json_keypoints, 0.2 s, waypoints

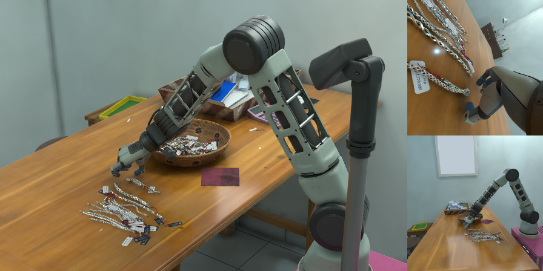R 886 19 11, 35 -7 -93, 48 87 11, 27, tips 13 12 91, 13 66 91, 5 37 62, -8 34 53, -18 33 48. Camera -328 1245 951, 55 -72 -43, -80 -60 -1
{"arm": {"points": [843.8, 27.0, 123.6, 874.4, -1.7, 8.8, 896.9, 39.1, 14.2], "thumb": [13.0, 12.1, 91.4], "index": [13.2, 66.5, 91.1], "middle": [5.1, 36.7, 62.1], "ring": [-8.1, 34.4, 53.3], "little": [-18.1, 33.2, 48.0]}}

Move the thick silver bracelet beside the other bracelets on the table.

{"arm": {"points": [843.6, 27.0, 123.8, 874.1, -1.9, 8.9, 896.9, 39.4, 14.3], "thumb": [12.9, 11.8, 90.3], "index": [13.0, 66.4, 91.0], "middle": [5.1, 36.8, 62.2], "ring": [-8.1, 34.5, 54.1], "little": [-18.1, 33.2, 49.0]}}
